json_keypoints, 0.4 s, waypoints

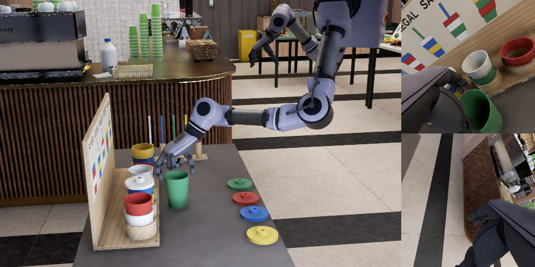R 420 -300 335, -12 -29 -95, 99 -8 -10, 96, tips 15 -12 123, 26 105 124, 5 106 125, -16 106 122, -40 102 103. L 449 522 112, 0 -1 -100, -77 -64 1, 90, tips 15 6 124, 25 -98 125, 5 -99 125, -11 -40 66, -27 -38 59. Base. Camera -201 1726 670, 40 -86 -30, -91 -42 -2
{"right": {"points": [435.3, -265.5, 448.9, 362.9, -294.9, 341.0, 477.9, -304.7, 328.9], "thumb": [15.0, -12.0, 123.1], "index": [25.9, 105.4, 124.4], "middle": [5.0, 106.3, 125.3], "ring": [-16.1, 106.2, 121.7], "little": [-39.7, 102.0, 103.2]}, "left": {"points": [449.4, 522.3, 232.4, 406.8, 486.4, 112.7, 490.9, 556.9, 112.0], "thumb": [15.3, 5.7, 124.2], "index": [25.2, -98.4, 125.3], "middle": [5.0, -99.5, 125.3], "ring": [-11.3, -40.3, 66.0], "little": [-27.1, -38.1, 59.3]}, "base": [0.0, 0.0, 0.000]}

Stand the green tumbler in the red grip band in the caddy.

{"right": {"points": [435.5, -265.1, 449.2, 363.1, -294.4, 341.2, 478.0, -304.3, 329.1]}, "left": {"points": [449.1, 522.0, 218.3, 419.5, 497.0, 98.4, 478.4, 546.4, 98.2], "thumb": [15.3, -7.5, 124.3], "index": [23.7, -84.6, 125.3], "middle": [5.0, -86.5, 125.3], "ring": [-11.3, -40.3, 66.1], "little": [-27.2, -38.0, 59.4]}, "base": [0.0, -0.1, 0.000]}
